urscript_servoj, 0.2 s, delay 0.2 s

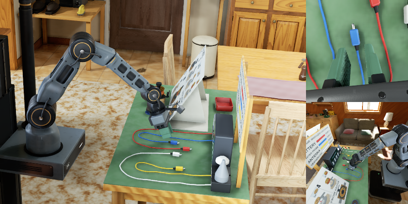R joints -18 24 108 -17 25 32, 553 134 48, 42 0 -91, 0 -100 0, 26. Torso joints 378. Base. Camera 775 -1732 1056, -14 90 -42, 98 18 5
servoj([-0.3118, 0.4204, 1.8828, -0.3050, 0.4410, 0.5621])
rq_move(185)
set_torso([0.378])
set_base([0.000, 0.000, 0.0000])

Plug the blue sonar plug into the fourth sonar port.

servoj([-0.3101, 0.4388, 1.8677, -0.3064, 0.4354, 0.5623])
set_base([0.000, 0.000, 0.0003])
